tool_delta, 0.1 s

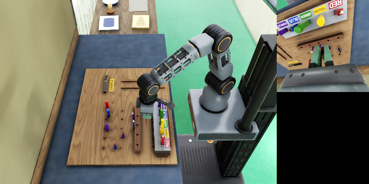R 29 910 715, -1 100 1, -11 1 -99, 11. Base. Camera 1088, -1 73 68, 100 1 0

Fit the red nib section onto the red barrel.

R540533498499500483497 B500500500
